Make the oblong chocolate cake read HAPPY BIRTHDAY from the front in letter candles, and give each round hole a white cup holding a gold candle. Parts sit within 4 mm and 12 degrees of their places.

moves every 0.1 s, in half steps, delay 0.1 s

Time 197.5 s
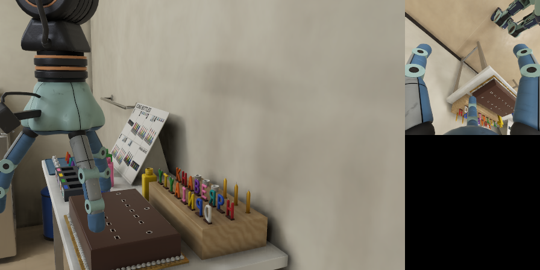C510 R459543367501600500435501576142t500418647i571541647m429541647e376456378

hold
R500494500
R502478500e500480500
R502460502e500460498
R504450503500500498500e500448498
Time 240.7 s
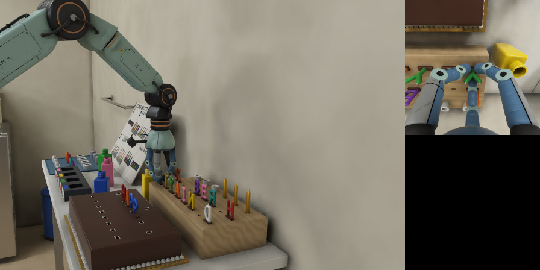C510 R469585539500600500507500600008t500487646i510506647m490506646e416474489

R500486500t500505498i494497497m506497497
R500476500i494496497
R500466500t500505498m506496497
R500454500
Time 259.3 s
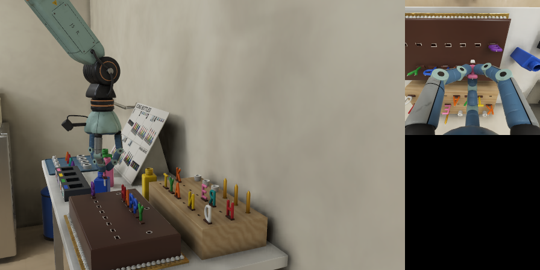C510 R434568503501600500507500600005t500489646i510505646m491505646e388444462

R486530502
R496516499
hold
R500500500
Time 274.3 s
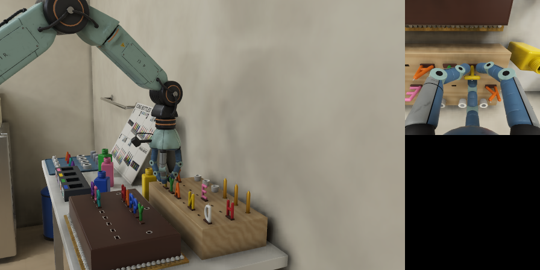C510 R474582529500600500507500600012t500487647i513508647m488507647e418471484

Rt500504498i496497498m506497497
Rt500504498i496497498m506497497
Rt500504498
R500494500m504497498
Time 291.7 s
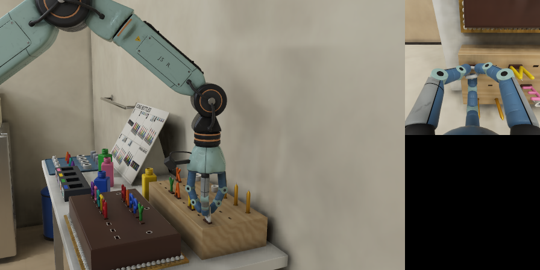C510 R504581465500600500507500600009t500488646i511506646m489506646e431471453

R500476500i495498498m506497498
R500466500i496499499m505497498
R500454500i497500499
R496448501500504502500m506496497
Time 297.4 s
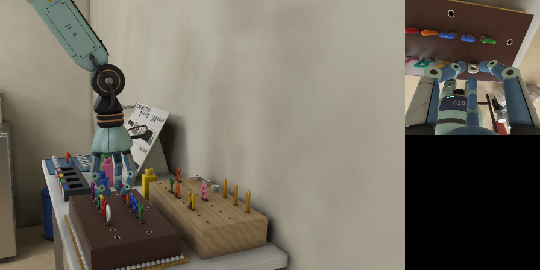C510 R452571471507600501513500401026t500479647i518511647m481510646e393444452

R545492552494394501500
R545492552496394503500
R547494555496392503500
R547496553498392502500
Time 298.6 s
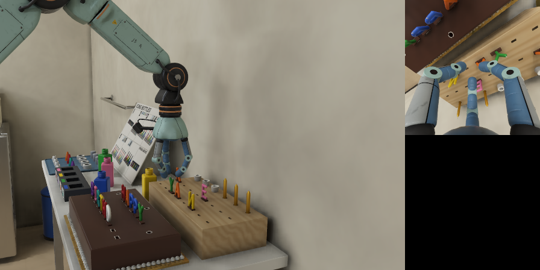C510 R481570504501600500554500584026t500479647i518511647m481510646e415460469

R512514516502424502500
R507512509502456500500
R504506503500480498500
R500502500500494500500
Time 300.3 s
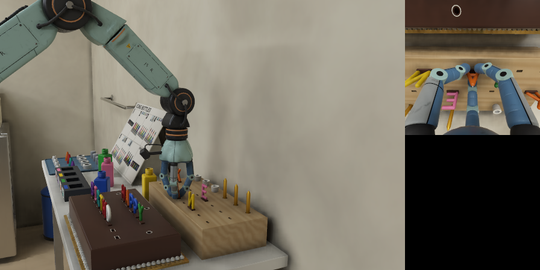C510 R483586507500600500507500600010t500487647i511506647m488507647e423470474

Rt500505498i494497497m507496497
R500498500
R500494500
R500488500
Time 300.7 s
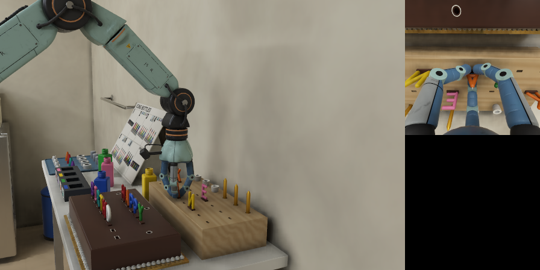C510 R483586507500600500507500600007t500489645i509504645m489506646e423470474

R500476500
R500466500
R500454500i496500499
R496446497
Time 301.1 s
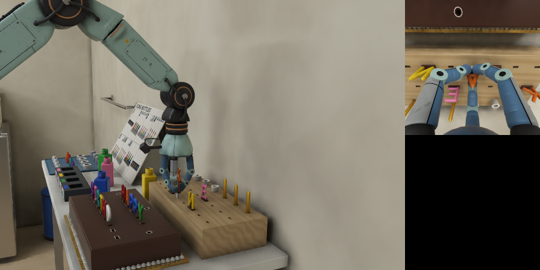C510 R483581507500600500507500600006t500489646i509503645m489506647e422468473

R487444480
R475444460
R462452440
R453462427
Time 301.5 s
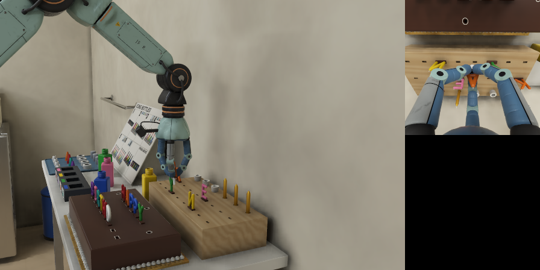C510 R481569503500600500507500600006t500489646i509504645m489507647e415460468

R450474421498500502500
R449482416497500504500
R446490418
R446496418
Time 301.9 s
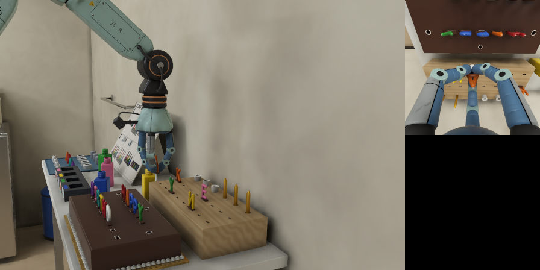C510 R470562486499600500507500600006t500489646i509504645m489507647e404450459

R447506416
R448518418498500502500
R452532425497500504500
R458546436
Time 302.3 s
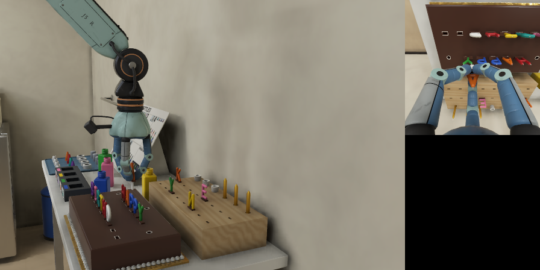C510 R458564468499600500507500600006t500489646i509504645m489507647e395445451

R470554454
R482554471i495501498m506495497
R492544487
R497530496498500502500
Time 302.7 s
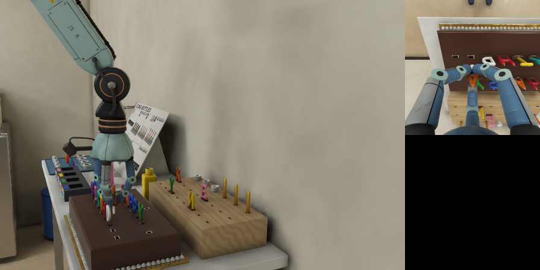C510 R451575457498600499507501600006t500489646i509504645m489506647e398445449

R498514498i497499498m507497496
R500504500
hold
hold
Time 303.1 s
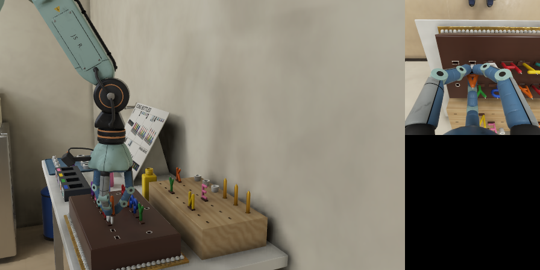C510 R450579456497600498507502600006t500489646i509503645m489507647e401447449

R498512498503504496500
R498524498505506495500i496500499m505496497
R500522498504504497500
R504514501
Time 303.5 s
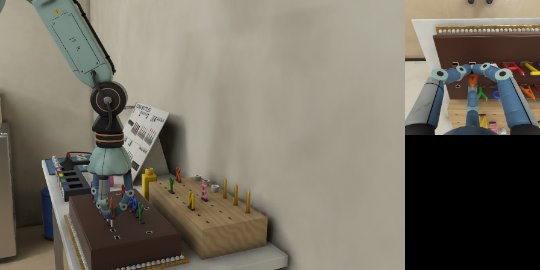C510 R450582456499600500509500600006t500489645i509503645m489507646e402447449

R502510502
R500510500
hold
hold
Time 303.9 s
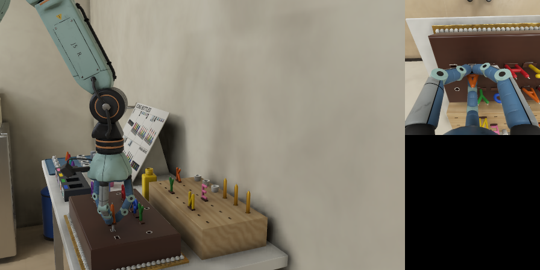C510 R451584456499600501509499600006t500489645i509503645m489506646e404449449

hold
R500510500
R500520500
R500520500
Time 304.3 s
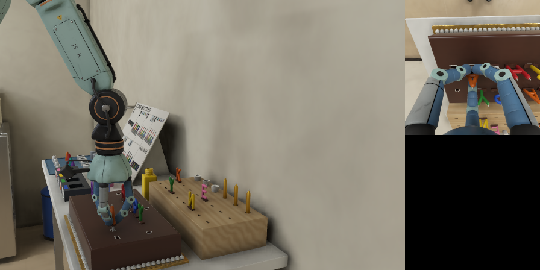C510 R451585456499600501509499600006t500489646i509503645m489506646e405449449

R500514500t500502499m504497498
R498508500t500501500i499500500m501499500
Rt500499500i501501500m499501500
Rt500497500i503502500m497502500
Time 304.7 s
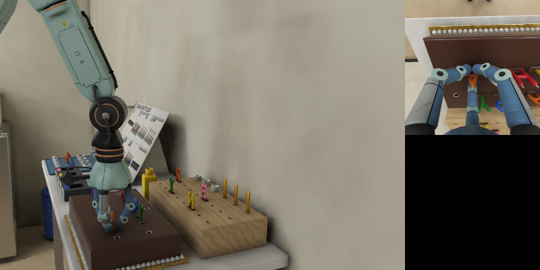C510 R451589456499600501509499600006t500489646i509503645m488506647e408451450

Rt500494500i505503500m496503500
Rt500491501i509506501m493504500
Ri507505501m495503500
Ri505504501m497501500
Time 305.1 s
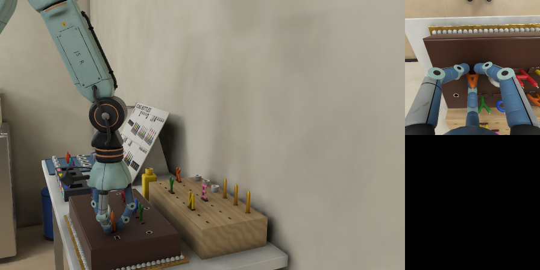C510 R451589456499600501509499600017t500484646i513506645m484509647e408451450

R500498500
R500486500
R500472500
R500452500i500501500
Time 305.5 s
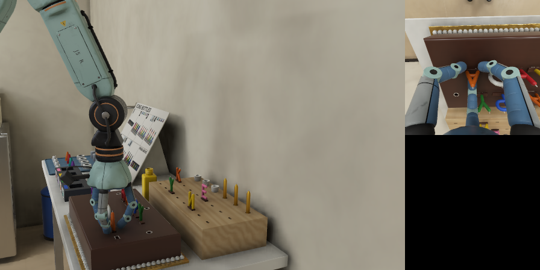C510 R451587456499600501509499600026t500479647i518510646m481510647e407450449

R503436504
R511436524
R522446547
R533460569
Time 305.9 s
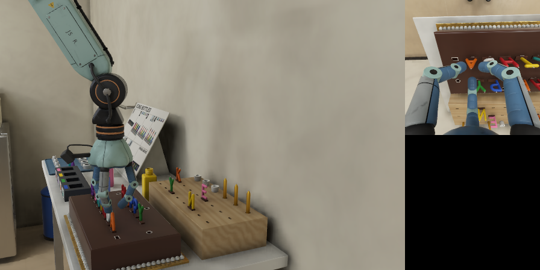C510 R451575458500600501510499600026t500479647i518510646m481510647e398445449

R537472582500498500500
R541484588
R540488590
R540492590500500500500
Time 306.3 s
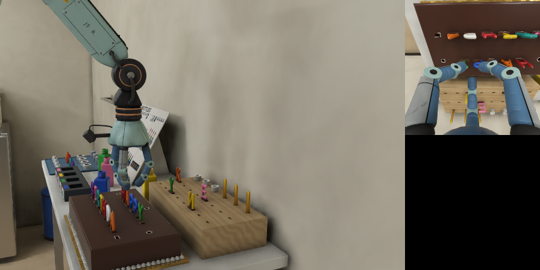C510 R459568475500600500509500600026t500479647i518510646m481510647e399447454

R541496588
R542500590500498500500
R542504590
R541508588
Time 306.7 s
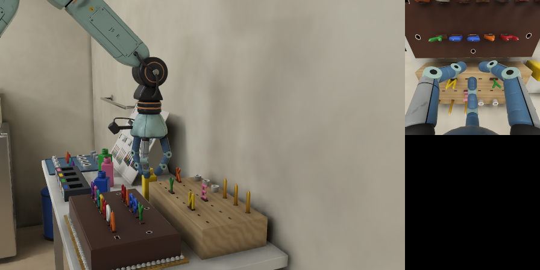C510 R468567495499600499508501600026t500479647i518510646m481510647e407453463

R537512584502498498500
R533516571
R527518556
R517520537
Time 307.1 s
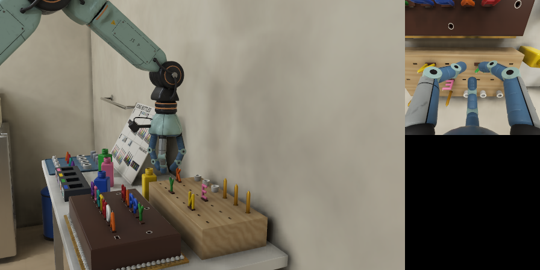C510 R476569513499600499507501600026t500479647i518510646m481510647e414462473

R508518519
R503510506
hold
R500502500
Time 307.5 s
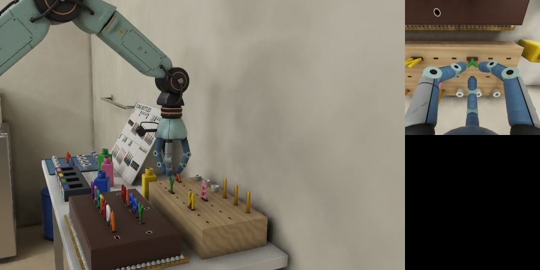C510 R479573518500600500507500600026t500479647i518511646m481510647e417466477

hold
R500500500
hold
hold
R500498498
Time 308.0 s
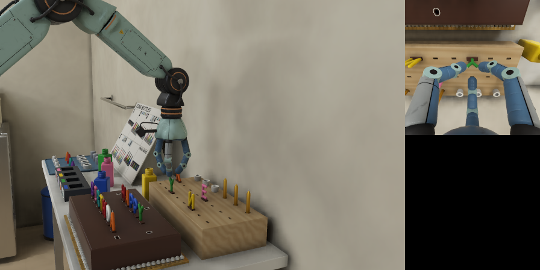C510 R479573518500600500507500600026t500479647i518511646m481510647e417466476

hold
hold
hold
R502518502
R502536502
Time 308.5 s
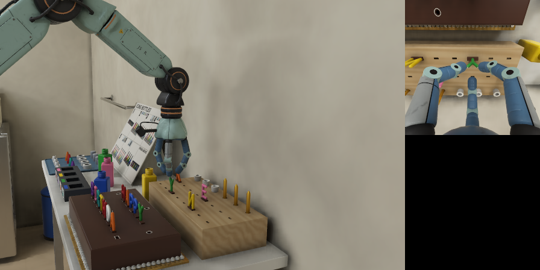C510 R479573518500600500507500600026t500479647i518511646m481510647e417466476

R500546502
R500548500t500505500i495497500m506497500
R500536500i492495500m509495500
R500520500t500505500i496498500m505498500
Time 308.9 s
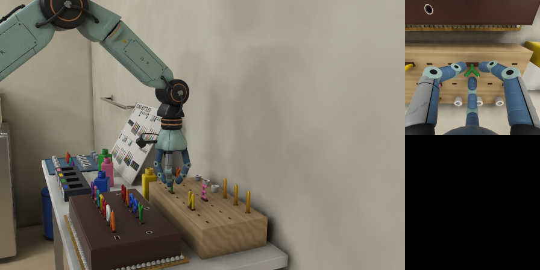C510 R479582518500600500507500600025t500480647i517510646m482510647e420470478

R500508500t500505500i496497500m505497500
Rt500505500i497498500m503498500
Rt500502499i497498499m504498498
Rt500505497i492496496m509495495
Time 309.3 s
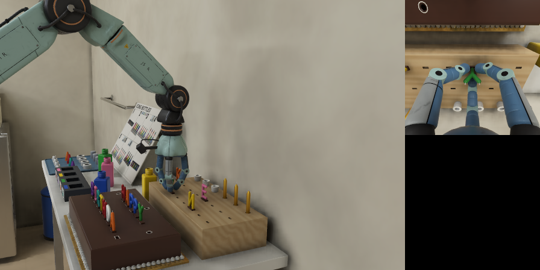C510 R479585518500600500507500600010t500487647i511507647m489506647e421471479

Rt500502499i498499499m503498498
Rt500505498i494497497m506497497
R500494500t500505498i494497497
R500488500t500505498m506497497
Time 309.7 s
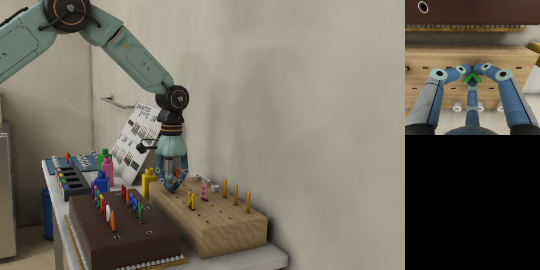C510 R479585518500600500507500600006t500488646i510505646m491505646e421471479

R500476500
R500466500i494496497
R500454500
R499446496
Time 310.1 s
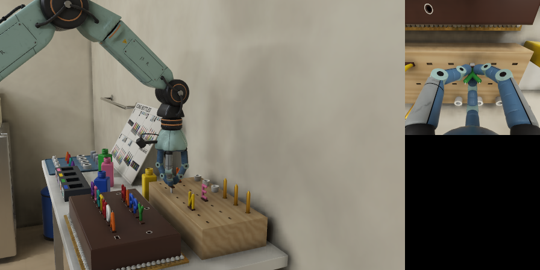C510 R479580518500600500507500600005t500489646i509505646m492505646e419469478

R492448473
R481454445
R474462422
R472468411
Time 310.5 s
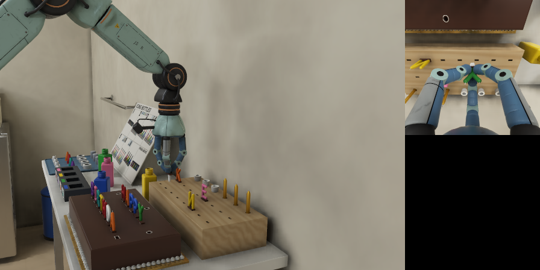C510 R477569512500600500507500600005t500489646i509505646m492505646e414461472

R470474407498500502500
R470478407
R470482405
R469486403
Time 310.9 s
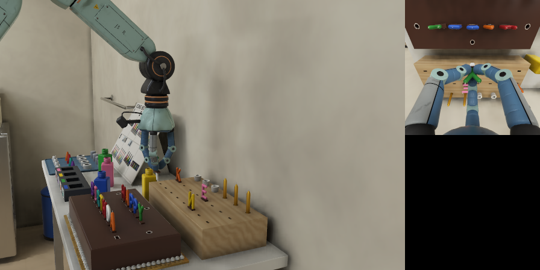C510 R471563493500600500507500600005t500489646i509505646m492505646e406452461

R468492405
R469498403
R468506405498500502500
R470514405
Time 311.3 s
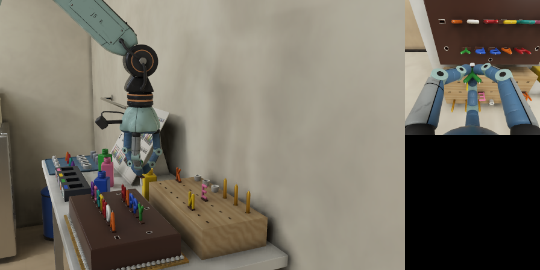C510 R464561471500600500507500600005t500489646i509505646m492505646e397446452

R473530414
R474544422498500502500
R481554445
R488556466
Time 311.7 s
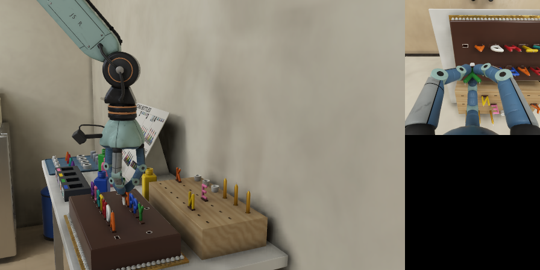C510 R458567452499600500507500600005t500489646i509505646m492505646e396444446

R494546483
R499530494
R498516500
hold
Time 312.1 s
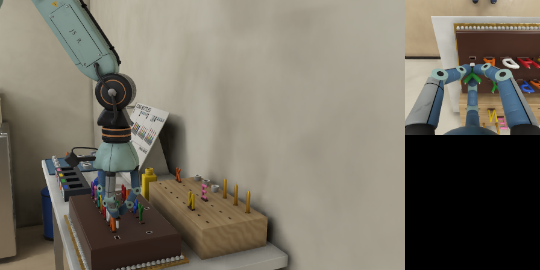C510 R456577447499600499507501600005t500489646i509505646m492505646e402447445

R500500500
hold
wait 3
R502502500
hold
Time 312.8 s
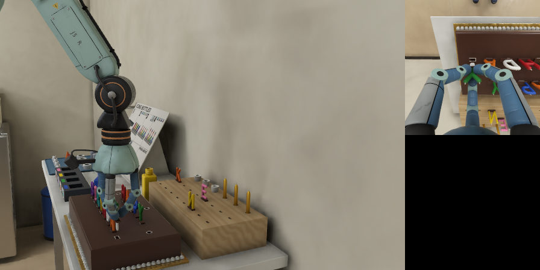C510 R456578447499600499507501600005t500489646i509505646m492505646e402447445

R500500500
hold
hold
R498514500499506504500
R496526501499512506500t500505498m505496498
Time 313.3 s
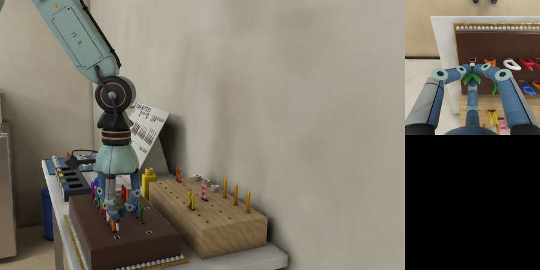C510 R456578447499600499508501600005t500489646i509505646m492505646e402447445

R500524502499510504500
R504514503
R502510500
R498510500
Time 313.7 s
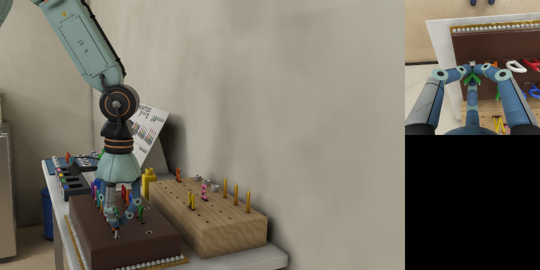C510 R456582448496600499513502599005t500489646i509505646m492504646e407450446

R498510500
hold
hold
R500498500
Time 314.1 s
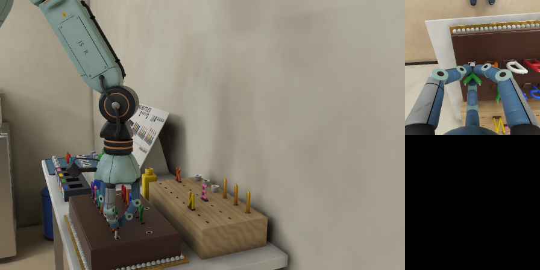C510 R456583448496600499513502599004t500489646i509506646m492504646e407450446

R500486500
R500474500
R500468500
Ri495494497
